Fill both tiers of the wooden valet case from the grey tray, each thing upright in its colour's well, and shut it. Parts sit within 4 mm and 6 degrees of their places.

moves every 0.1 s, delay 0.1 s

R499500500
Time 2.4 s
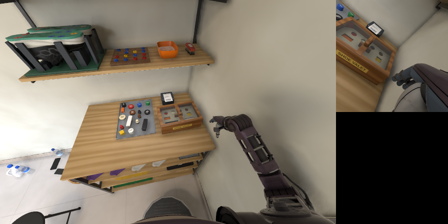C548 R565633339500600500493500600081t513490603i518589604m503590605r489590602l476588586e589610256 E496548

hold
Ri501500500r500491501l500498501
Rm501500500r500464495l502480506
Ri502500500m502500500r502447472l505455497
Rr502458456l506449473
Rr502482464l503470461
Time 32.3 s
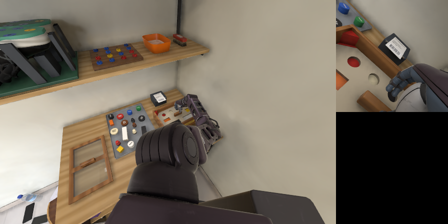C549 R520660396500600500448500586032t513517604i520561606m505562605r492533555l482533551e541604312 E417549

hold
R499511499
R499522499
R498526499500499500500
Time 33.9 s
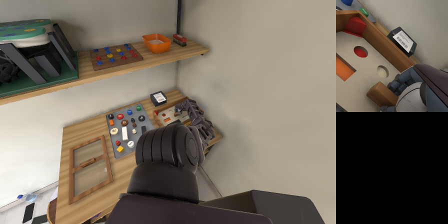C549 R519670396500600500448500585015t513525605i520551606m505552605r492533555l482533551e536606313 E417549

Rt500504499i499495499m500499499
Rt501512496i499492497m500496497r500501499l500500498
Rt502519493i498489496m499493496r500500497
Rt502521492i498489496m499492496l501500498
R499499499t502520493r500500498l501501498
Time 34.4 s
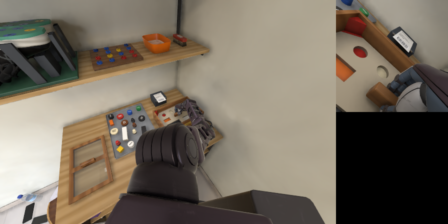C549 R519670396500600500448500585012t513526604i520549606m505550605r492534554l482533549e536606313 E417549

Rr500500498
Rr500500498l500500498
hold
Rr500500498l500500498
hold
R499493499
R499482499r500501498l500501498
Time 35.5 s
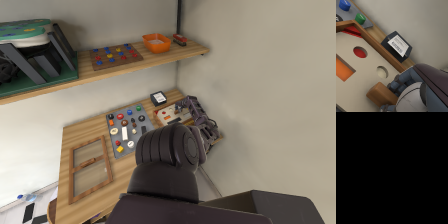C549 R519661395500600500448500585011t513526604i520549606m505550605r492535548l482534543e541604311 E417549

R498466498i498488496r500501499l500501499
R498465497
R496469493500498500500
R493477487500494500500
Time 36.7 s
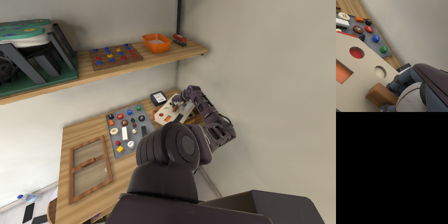C549 R513641383500600500418500557011t512526604i521549606m505550605r492535547l482535542e551597308 E417549

R487499478500479500500
R487498478500479500500
R487498478500480500500
R487498478500480500500e503494503
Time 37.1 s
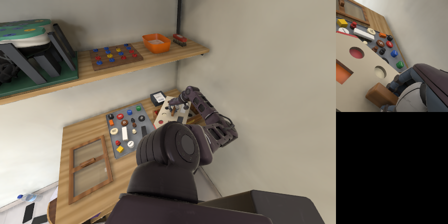C549 R508641375500600501405500532011t512526604i521549606m505550605r492535547l482535542e552597307 E417549

R488499478499479500500e505489505
R488499478499479500500
R488499478499479500500e503490506
R487498478500480500500t504520493i496488495m500492497r499501500e504488507
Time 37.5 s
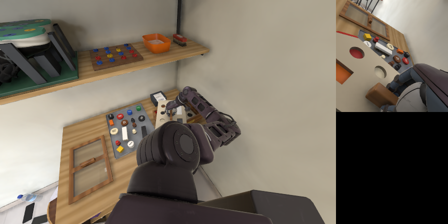C549 R504641367500600501400500504011t512526604i521549606m505550605r492535547l482535542e554594308 E417549

R487498478500480500500e502489508
R487499477500479500500e500491508
R488499478500479500500e501487510
R488498478500480500500e500487511
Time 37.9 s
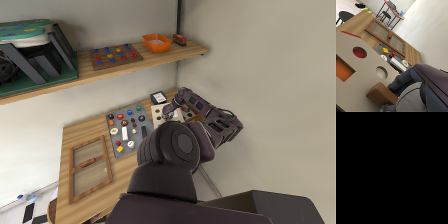C549 R499641359500600501403500476011t513526604i519549606m505550605r491536547l482535542e555590310 E417549

R487498478499480500500e498492510
R487499478499480500500e496494510
R487499478500479500500e497488513
R488499478500479500500e496486514
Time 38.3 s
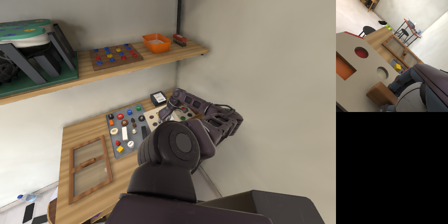C549 R495641350500600500413500451011t513526604i519549606m505549605r491536547l481535542e555586314 E417549

R488499478500480500500e494491513
R488498478500480500500t502520493i499488495m500493497
R487498478500480500500
R487498478499479500500e490491516
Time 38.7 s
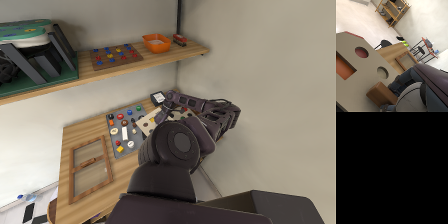C549 R490641342500600501430500428011t513526604i519549606m505549605r491536547l481535542e553582319 E417549

R487499478499479500500e489486519
R488499479500480500500e488488518
R488499478500480500500e487494515
R488498477500479500500e485497514
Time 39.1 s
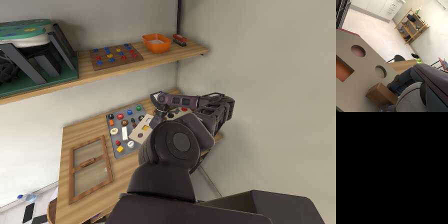C549 R486641334500600500453500412011t513526604i520549606m506550605r491536547l481535542e549578325 E417549

R487498477500479500500e482498515
R487499478500480500500e482497515
R487499479500480500500
R488499479500480500500
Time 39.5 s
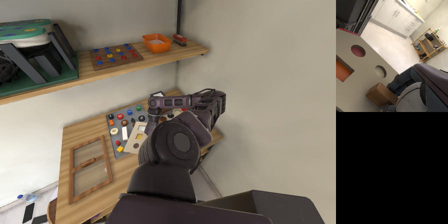C549 R481641325500600500479500402011t513526604i520549606m506550605r491536547l481535542e543577330 E417549

R488498479500479500500e474485521
R488499478499479500500e471483522
R488500478499479500500e467484521
R488501480500480500500
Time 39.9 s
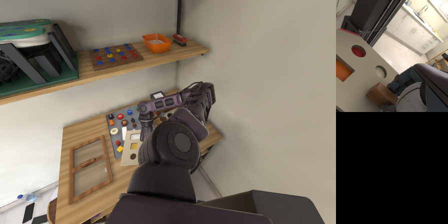C549 R477641317500600500508500400011t513526604i520549606m506550605r491536547l481535542e533573338 E417549

R490503481500480500500
R491505483500480500500e461489514
R491508484499482500500e460490512
R492512487500486500500e468498507
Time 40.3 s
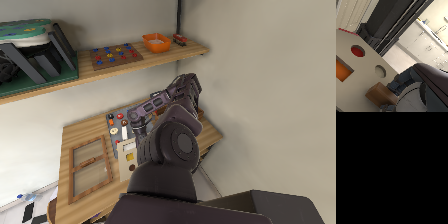C549 R473643310500600500535500406011t513526604i520549606m506550605r491536547l481535542e519568345 E417549

R493517488500491500500e484518499
R495525489e495532493
R496533491e496536490
R498538494500499500500e494530491
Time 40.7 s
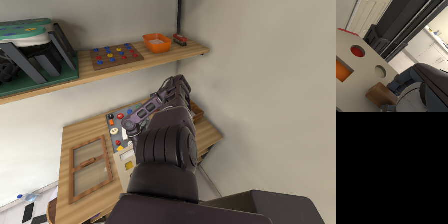C549 R471649306500600500548500412011t513526604i520549606m506550605r491536547l481535542e511573345 E417549

R499538497e493525491
R499538498e495525490
R499535499
R500522499
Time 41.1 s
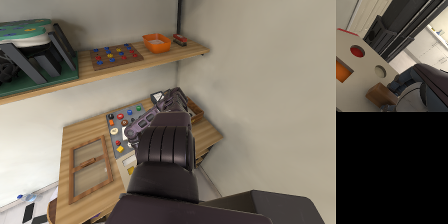C549 R470665305500600499549499413011t513526604i520549606m506550605r491536547l481535542e508585341 E417549

R500507499
hold
hold
R500501499m499492496
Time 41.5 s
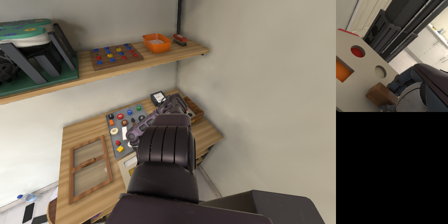C549 R470671305500600500549500413011t513526604i520549606m506550605r491536547l481535542e508590339 E417549

R499514500
R499527500501500501500
R499529500
R499523500t503515495i498492497m499494497
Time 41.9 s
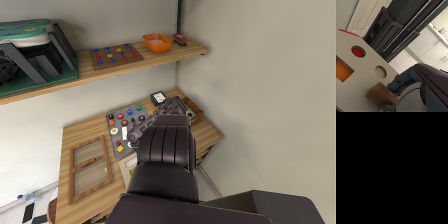C549 R470676305500600500548500413011t513526604i520549606m505550605r491536547l481535542e507593337 E417549

R500513499t501505499i499497499m500498499
Rt500499500i500501500m500501500
Rt500497500i500504500m500504500
Rt500496499i500505500m500505500
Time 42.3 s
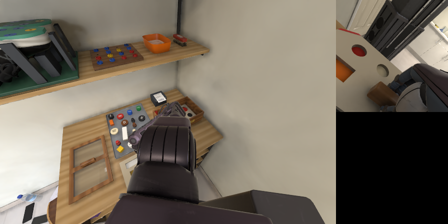C549 R470682305499600500548501413013t513524605i520549606m505550605r491536547l481535542e507598334 E417549

Rt500490499i501514499m500511500r500499504l500499503
Ri500515500r500499503
Rt500497500i500513499r500498505l500499503
Ri499504500m500502500r500500503l501498503
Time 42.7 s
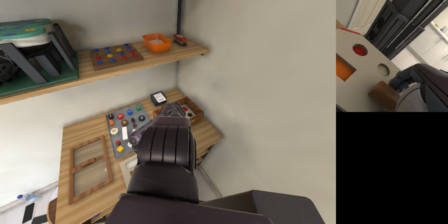C549 R470682305499600500548501413033t513516604i521561605m505560605r491535549l481535545e507598334 E417549

Ri500499500r500501503l501498503
Ri500496500r500500502
Ri500496500r500500502
Rl500500501
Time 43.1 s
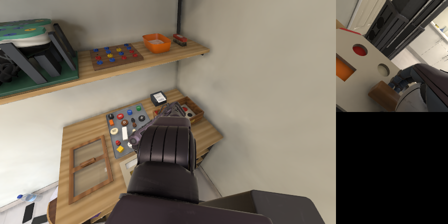C549 R470682305499600500548501413034t513516604i520564605m505562605r491535553l482532548e507598334 E417549

Rr500500501
R499493499l500500501
R499481499r500499501
R500468499t500487500i500513500m500513500
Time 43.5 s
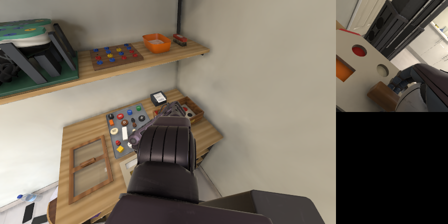C549 R470681305499600500549501413033t513516604i520562605m505562605r491535555l482532549e507597334 E417549

R501460499t500483500i500517500m500517500
R500460499i500514500
R500468499t500493500
R499479499
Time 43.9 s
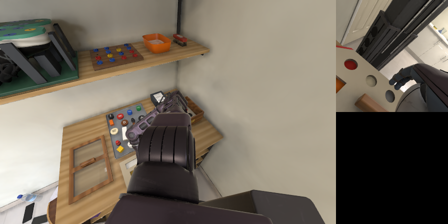C549 R470666305499600501549501413065t513501604i520578605m505578605r491534555l482532550e508587340 E417549

R499490499
R499497499
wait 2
R499500499500501500500
R496500501502503500500
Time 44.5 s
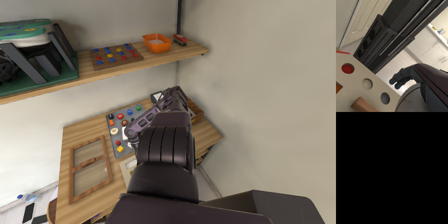C549 R470662305499600501548501413067t513499604i520579605m505579605r491534555l482532550e508583342 E417549

R491501505505506500500
R484502510508510500500
R478503515511515500500e498507497
R472502520513520500500e498509496
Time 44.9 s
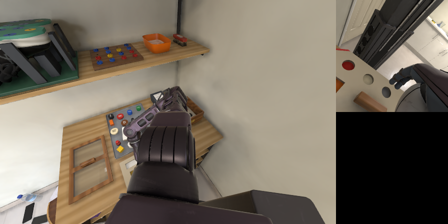C549 R467663308499600506542506409067t513499604i520579605m505579605r491534555l482532550e507583342 E417549

R467500525515526501500e497510496
R461498529517532502500e495510496
R458496533517537503500e494510495
R456493537517543505500e493511494
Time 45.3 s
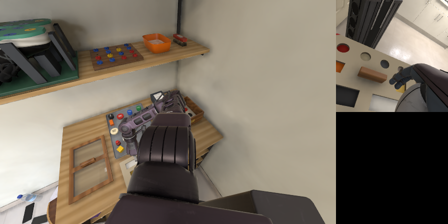C549 R455663318504597525510524403067t513499604i520579605m505579605r491534555l482532550e506587340 E417549

R455490540516548506500e492512494
R456487541513552508500e491514493
R457484543510555510500e490514493
R459481545508558512500e489513492
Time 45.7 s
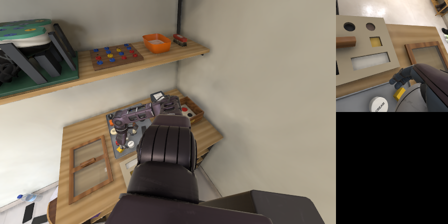C549 R438660334518591537451541423067t513499604i520579605m505579605r491534555l482532550e503592338 E417549

R463480545505559514500e488513492
R467479545502559516500e488512491
R472480544499559517500
R476480543498558518500
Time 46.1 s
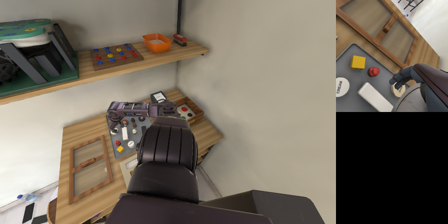C549 R424652351527593524406531485067t513499604i520579605m505579605r491534555l482532550e498597335 E417549

R481482541496555519500
R486484538496551519500
R491486536495548519500e489508492
R494488532495543518500e490506494
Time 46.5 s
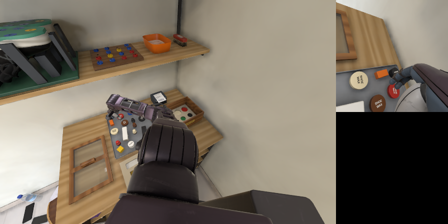C549 R415646367513599502416510554067t513499604i520579605m505579605r491534555l482532550e493602331 E417549

R497490528495537517500e491506494
R499493523496532515500e491506494
R500495519497527512500e492504495
R501496514497521510500
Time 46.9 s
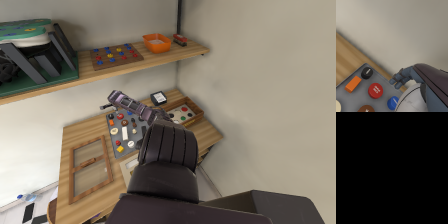C549 R413642378488599493454501589067t513499604i520579605m505579605r491534555l482532550e489604328 E417549

R501497509498515507500
R501498505499509504500
hold
hold
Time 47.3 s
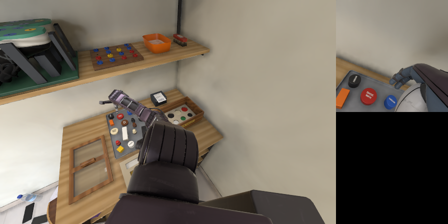C549 R413641383477597494475500597067t513499604i520579605m505579605r491534555l482532550e487605327 E417549

hold
hold
hold
R501499498
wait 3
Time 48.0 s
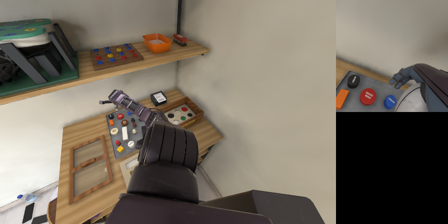C549 R413641383477597494476500597067t513499604i520579605m505579605r491534555l482532550e487605327 E417549

R501501499
R501507499e500507501
R500517499e500516501
R500525499e500523500
R500528499e499525499
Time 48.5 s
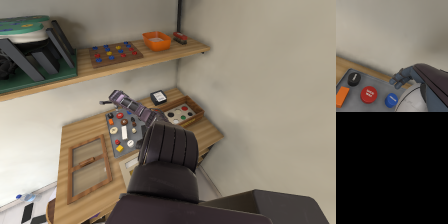C549 R413641383477597494476500597067t513499604i520579605m505579605r491534555l482532550e487604327 E417549

R500527499e499524499
R500523499e500523500
R500518499e500522502
R500512499e501519502
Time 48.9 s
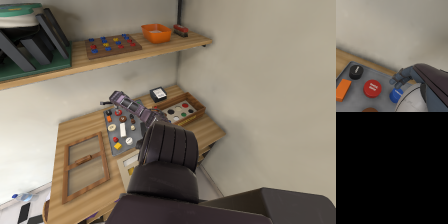C549 R413642383477597494476500597067t513499604i520579605m505579605r491534555l482532550e487604326 E417549

hold
hold
hold
hold
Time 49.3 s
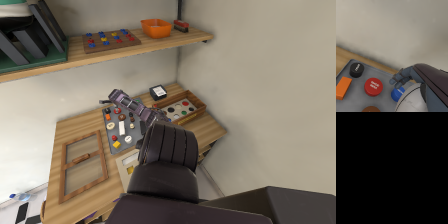C549 R413640383477597494476500597067t513499604i520579605m505579605r491534555l482532550e487605327 E417549

hold
R501510498
R501521498
R501529498500501500500
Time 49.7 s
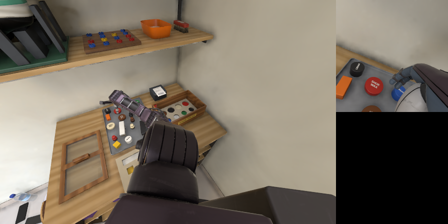C549 R413643383477597494475500597067t513499604i520579605m505579605r491534555l482532550e487605327 E417549

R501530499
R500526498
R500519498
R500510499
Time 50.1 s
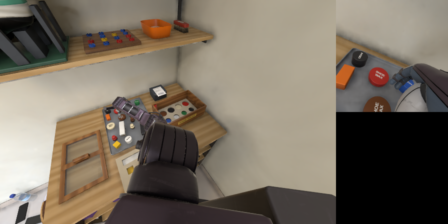C549 R413654383477597494476500597067t513499604i520579605m505579605r491534555l482532550e486608324 E417549

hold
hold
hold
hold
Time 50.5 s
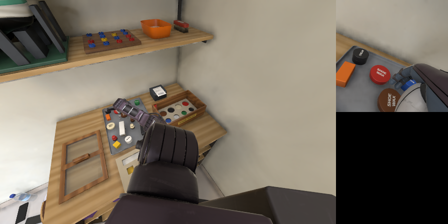C549 R413655383476597494476500597067t513499604i520579605m505579605r491534555l482532550e485608323 E417549

R503499507500495500500
R505499516500491500500
R505499519500490500500
R505499516500492500500
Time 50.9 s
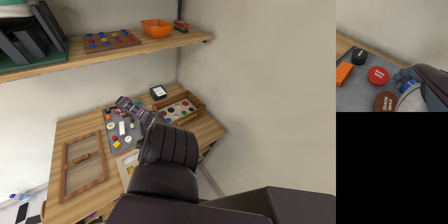C549 R414655387477597492469500595067t513499604i520579605m505579605r491534555l482532550e485606325 E417549

R503498509501495500500
hold
hold
R500499499500500500500
hold
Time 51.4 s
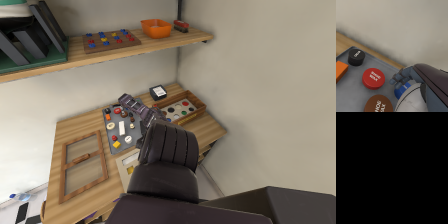C549 R415655390478597492463500593067t513499604i520579605m505579605r491534555l482532550e485603328 E417549

hold
R501511498
R501522498
R500527498
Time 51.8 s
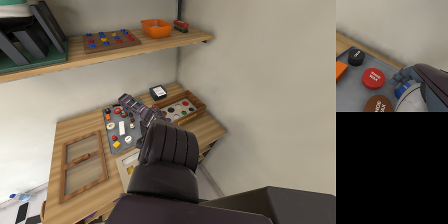C549 R415656390478597491463500593067t513499604i520579605m505579605r491534555l482532550e484603328 E417549

R499521499
R500512499
hold
hold
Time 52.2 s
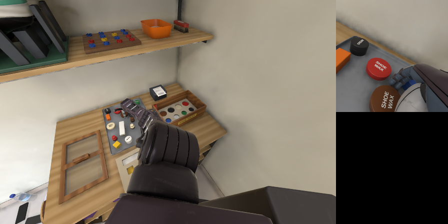C549 R415665390478597491463500593067t513499604i520579605m505579605r491534555l482532550e479603326 E417549

Rt500505500i500494500m500495500
hold
Rt500505500i500494500m500495500
Rt500505500i500494500m500495500
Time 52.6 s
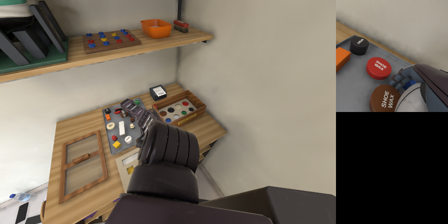C549 R415665390478597491463500593058t513504604i520573605m505575605r491534555l482532550e479603326 E417549

Rt500505500i500494500m500495500
Rt500505500i500495500m500495500
Rt500499500i499500500m500495500
Rt500502500i500499500m500499500
Rt500509500i500496500m500498500r500500499
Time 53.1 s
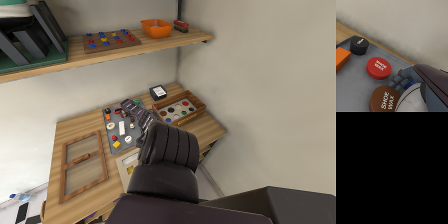C549 R415665390478597491463500593051t513506604i520569605m505569605r491534555l482532550e479603326 E417549

Rt501515499i500494500m500496499r500500497l501501498
Rt501516499i499493500m500495499
R500500499i499492500m500493499l501501498
Ri499491499r500500498l501500498
